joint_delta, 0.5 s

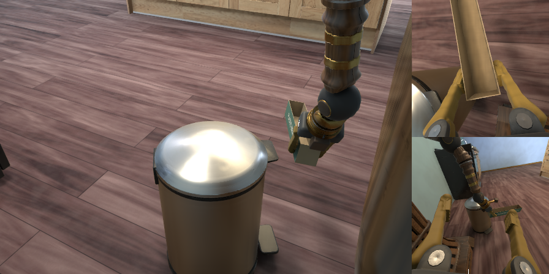R joints 86 30 32 82 49 -65 45, 433 -84 651, -3 100 -7, 91 0 -41, 100. L joints 66 4 10 56 47 25 139, 478 280 336, 40 26 -88, 32 -94 -13, 47. Torso joints 203. Camera -196 174 848, 70 39 -59, 47 -88 -2

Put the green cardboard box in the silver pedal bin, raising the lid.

R499500500499500500500500 L359468530369491666693498
